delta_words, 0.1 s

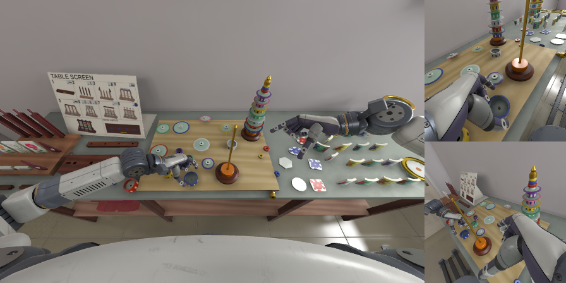R 237 359 279, -66 66 -35, -46 1 89, 72, tips 15 -12 123, 15 105 124, 7 44 75, -10 40 67, -21 39 60. L -92 543 250, 41 88 -24, -51 -1 -86, 49, tips 15 -3 124, 15 -91 126, 6 -44 74, -10 -40 66, -21 -39 60. Base. Head 0 52. Camera 600, 0 79 62, 100 0 0

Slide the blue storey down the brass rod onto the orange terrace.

Rt500500500i500500501m500500500r500500500l500500500 L right 1 down 10 close 4t500497500i500503500m500500500r500500500l500500500 B500500500 E500500
